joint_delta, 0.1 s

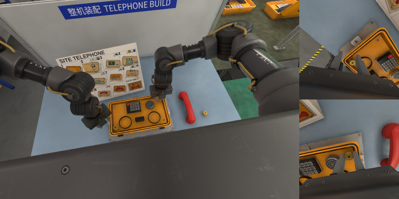R joints 75 17 -108 100 -70 -18 -10, 435 -123 895, 0 0 -100, 3 -100 0, 26. L joints 85 21 -125 129 -63 -26 -132, 331 181 932, 0 0 -100, 57 -82 0, 40. Torso joints 884. Base. Camera 112 -11 1559, 44 -8 -90, -17 -99 0

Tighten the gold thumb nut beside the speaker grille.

R494502510498493496830495 L500500500499500500499500 B500500500
